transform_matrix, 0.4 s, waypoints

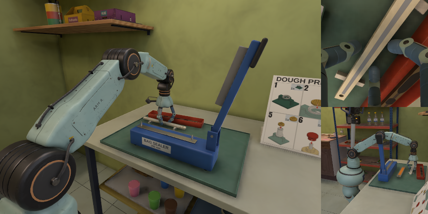R 615 -175 34, 0 0 -100, 94 -33 0, 42, tips 0 -29 147, 25 14 146, -25 14 146. Base. Camera -266 -315 423, 93 17 -33, 19 -98 1
matrix: 0.333 0.943 0.002 0.615 0.943 -0.333 -0.003 -0.175 -0.002 0.003 -1.000 0.034; gripper: 0.042; thumb: 0.000 -0.029 0.147; index: 0.025 0.014 0.146; middle: -0.025 0.014 0.146
base: 0.000 0.000 0.000

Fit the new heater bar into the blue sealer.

matrix: 0.333 0.943 0.002 0.615 0.943 -0.333 -0.004 -0.175 -0.003 0.003 -1.000 0.031; gripper: 0.033; thumb: 0.000 -0.024 0.147; index: 0.021 0.012 0.146; middle: -0.021 0.012 0.146
